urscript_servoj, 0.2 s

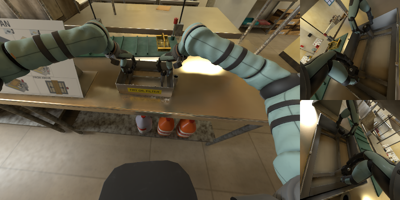R joints 79 56 -50 104 96 -84 47, 563 -104 957, -1 -2 -100, 77 64 -1, 36, tips 12 15 105, 20 63 105, 6 64 105. L joints 95 54 -71 95 100 -66 39, 589 66 957, 0 0 -100, -72 69 0, 36, tips 13 -15 104, 20 -63 106, 6 -64 106. Torso joints 180. Base. Camera 181 -6 1285, 56 -5 -83, -6 -100 1
servoj([1.3792, 0.9709, -0.8660, 1.8143, 1.6733, -1.4585, 0.8266]) # right
rq_move(142) # right
set_thumb([0.012, 0.015, 0.105]) # right
set_index([0.020, 0.063, 0.105]) # right
set_middle([0.006, 0.064, 0.105]) # right
servoj([1.6610, 0.9503, -1.2400, 1.6563, 1.7437, -1.1439, 0.6755]) # left
rq_move(141) # left
set_thumb([0.013, -0.015, 0.104]) # left
set_index([0.020, -0.063, 0.106]) # left
set_middle([0.006, -0.064, 0.106]) # left
set_torso([0.180])
set_base([0.000, 0.000, 0.0000])

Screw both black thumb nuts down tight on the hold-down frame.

servoj([1.3425, 0.9226, -0.7818, 1.6490, 1.9707, -1.4681, 0.2127]) # right
rq_move(140) # right
servoj([1.7682, 0.9243, -1.3675, 1.7455, 1.5367, -1.3004, 1.3762]) # left
set_index([0.020, -0.064, 0.105]) # left
set_base([0.000, 0.000, -0.0001])
